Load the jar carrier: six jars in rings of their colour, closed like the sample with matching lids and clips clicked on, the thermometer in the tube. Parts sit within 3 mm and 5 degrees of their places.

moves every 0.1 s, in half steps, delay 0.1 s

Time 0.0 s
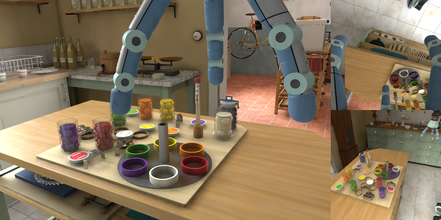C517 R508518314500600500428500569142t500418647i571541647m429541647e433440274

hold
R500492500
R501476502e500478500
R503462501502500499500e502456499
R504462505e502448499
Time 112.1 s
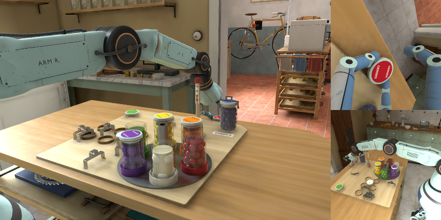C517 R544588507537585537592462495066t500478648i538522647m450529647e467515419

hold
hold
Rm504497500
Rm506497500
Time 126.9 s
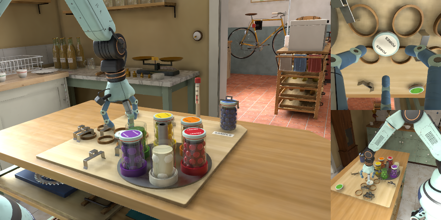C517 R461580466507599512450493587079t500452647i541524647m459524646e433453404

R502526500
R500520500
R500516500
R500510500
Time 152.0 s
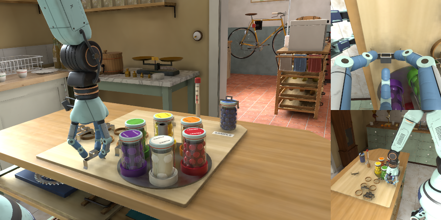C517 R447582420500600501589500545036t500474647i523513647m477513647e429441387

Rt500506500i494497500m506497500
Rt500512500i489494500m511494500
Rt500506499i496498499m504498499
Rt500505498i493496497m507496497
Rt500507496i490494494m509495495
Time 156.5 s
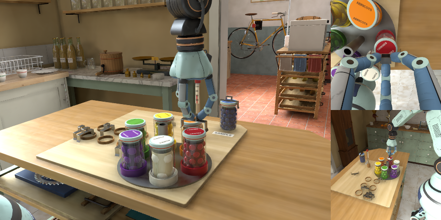C517 R512554406502600503549501413014t500482646i516509646m492505643e447442372

R500510500
R500510500
R500510500
R500510500
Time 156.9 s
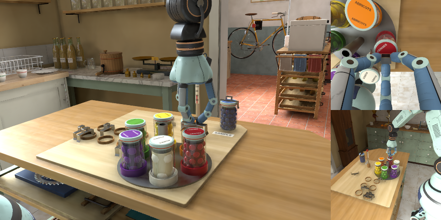C517 R512556406503600503549502413014t500482646i516509646m492505643e448442373

R500510500
R500510500
R500510500
R500510500
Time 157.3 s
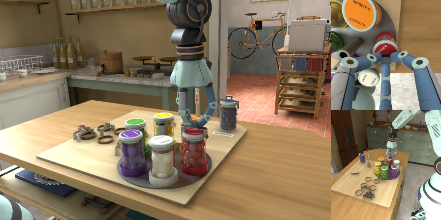C517 R512559406503600503549502413014t500482646i516509646m492505643e449443373

R500512500
R500510500
Rt501509496i490489494m500499500
R500502500
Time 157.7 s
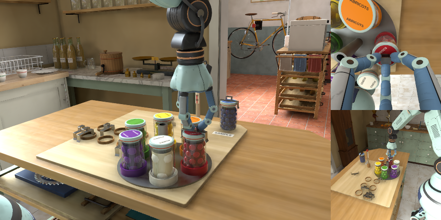C517 R512561406502600503549502413014t500482646i516509646m492504643e450444374

hold
hold
R498506500500506500500
R498510500500510500500
R500514500
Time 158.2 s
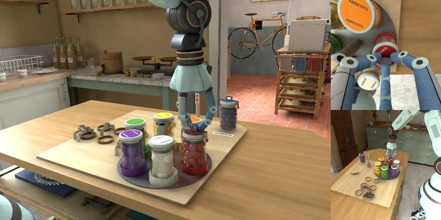C517 R512561406503600504547502411014t500483646i516509646m491504643e450444374

R500518500
R500520500i488494494m504498498
R500524498
hold
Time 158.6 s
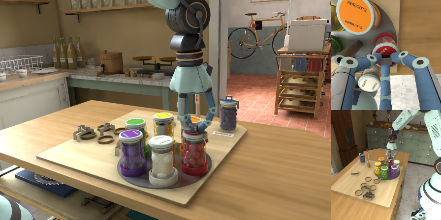C517 R512562407504600504545502411014t500483645i516510645m492504643e450444374

hold
R500508498t500505498i491494496m503498498
R500494498t500502499i497498499m501499499
R500492500t500499500i501500500m499501500
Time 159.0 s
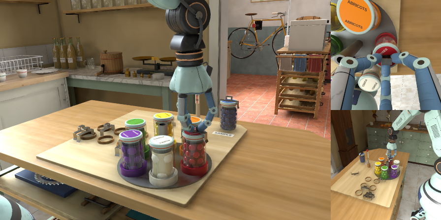C517 R511562406503600504545502411014t500483645i515510645m492505643e450444374

R500492500t500497500i503501500m497502500
Rt500497500i503501500m497502500
R500496500
Rt500500499
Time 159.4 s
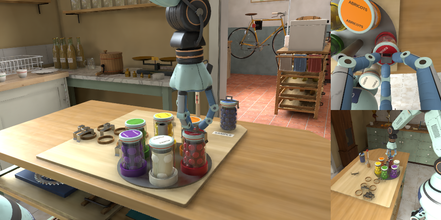C517 R511560406503600503545502411020t500480645i518512646m489506643e449444374

Rt500499500m495503502
R500500500t500498501i501500501m493504503
Rt500497502i502500501m493504503
Rm495503502
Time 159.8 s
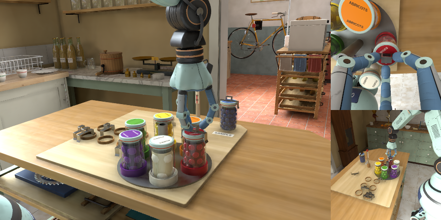C517 R511560406503600503545502411026t500479646i519512646m484509645e449443374

Rt500498501m497502501
R500496500t500497500i502501500m496502501
R500474500
R493456505
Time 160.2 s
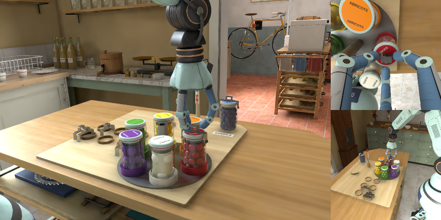C517 R511559406503600503545502411032t500475647i521512647m480512647e449443373

R467462533500492500500m499501500
R439480562498484502500
R421494579498480502500
R416500584498478502500
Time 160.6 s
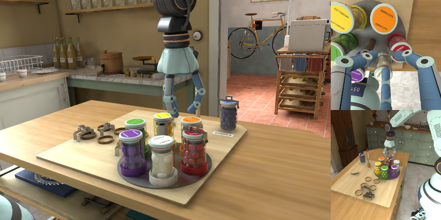C517 R502552416502600503552501415035t500474646i522513647m478513647e443440374

R418502583500478500500
R418504585500478502500
R414506586500478502500
R414508586500478502500
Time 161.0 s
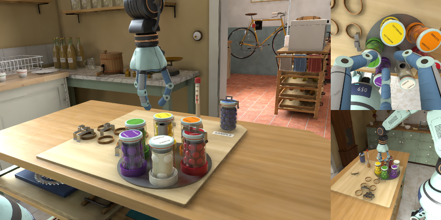C517 R481553437501600502568500426035t500474646i522513647m478513647e435440382

R416508584500478502500
R416512584498478502500
R418516583500478502500
R417522581500478502500
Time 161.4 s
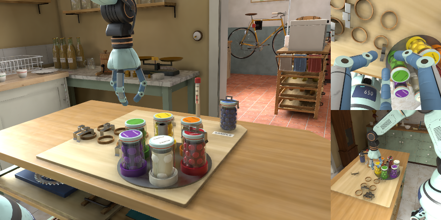C517 R465555453501600501578500437035t500474646i522513647m478513647e431442389

R419532581500478502500
R423542578500480502500
R437552562500484500500
R454558545500488500500
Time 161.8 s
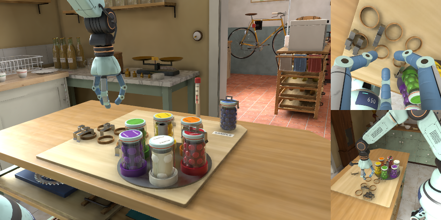C517 R448563470500600500587500450035t500474646i522513647m478513647e427449401

R474554528500492502500
R490542512
R496524503
R500508500502500500500
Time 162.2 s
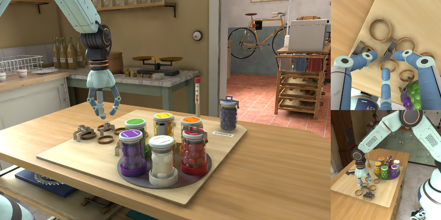C517 R443573475500600499589500454035t500474646i522513647m478513647e426456410

hold
hold
R500512498
R498526498
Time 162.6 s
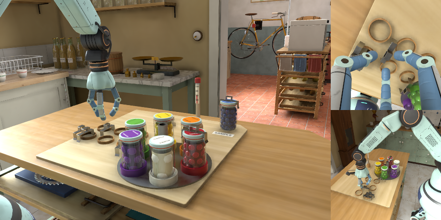C517 R443574475500600500589500454035t500474646i522513647m478513647e426456410

R498530498
R500526498
R500520500
R500514500
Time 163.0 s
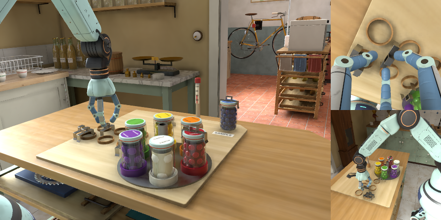C517 R442580475500600500589500454035t500474646i522513647m478513647e426459413

R500510500
hold
R500502500
hold
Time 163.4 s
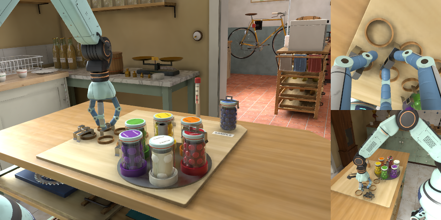C517 R442582475500600500589500454035t500474646i522513647m478513647e427460414

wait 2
Rt500512500i490494500m510494500
hold
Rt500507500i495497500m505497500
Rt500502498i495497497m505497497
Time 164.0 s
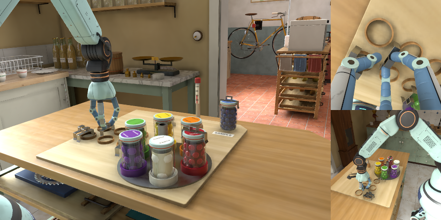C517 R442582475500600500589500454020t500484647i516509648m483509648e427460414

Rt500503497i491495494m509495494
Rt500506496i487493493m513494493
hold
hold
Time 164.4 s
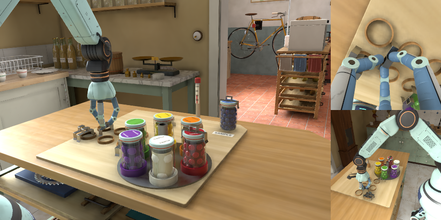C517 R442582475500600500589500454014t500488643i516505645m484505645e427460414

hold
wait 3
R500490500
R500476500
R500458500
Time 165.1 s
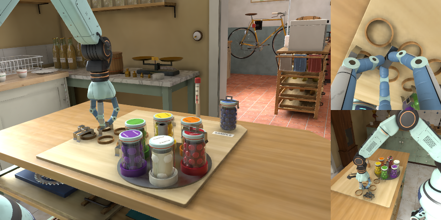C517 R442581475500600500589500454013t500489643i515505645m484505645e426459413

R502442498500498500500i488498495
R515428490500490500500
R531422479500480500500
R557434463500466500500
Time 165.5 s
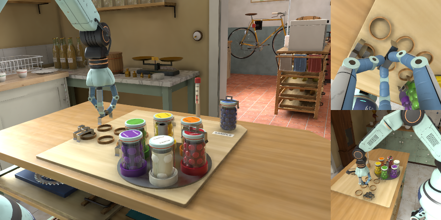C517 R444569474500600500591500457013t500489643i515505645m484505645e426453407

R577448448500452500500
R586460442498448500500
R588468442498446498500
R588474442498444498500
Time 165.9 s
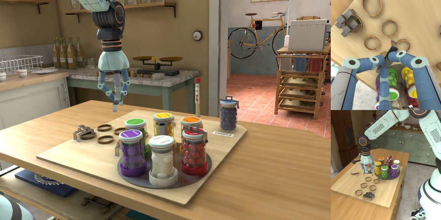C517 R459556464499600501599501488013t500489643i515505645m484505645e430447397

R584478443500446498500t500501500
R586480442500446500500
R588480442498444500500
R586484442498446498500
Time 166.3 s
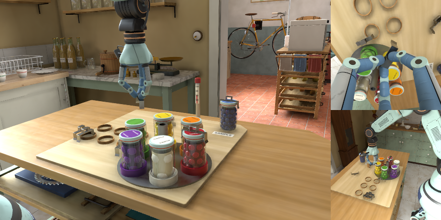C517 R478551451499600501595501530013t500489643i515505645m484505645e436444389

R584488443500446498500
R587492444500446498500
R583496445500448498500
R572504453500454498500
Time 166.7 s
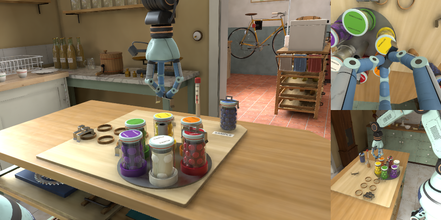C517 R497548438499600500576500566013t500489643i515505645m484505645e443445385

R559514461498462498500
R541524474498474498500
R522530485500484500500
R509520493
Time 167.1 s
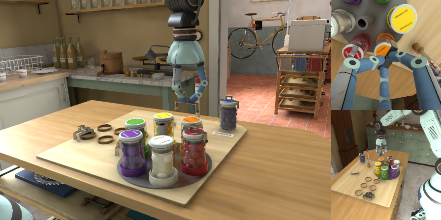C517 R510551429500600500554500584013t500489643i515505645m484505645e450447383

hold
R500500500500500498500
hold
hold
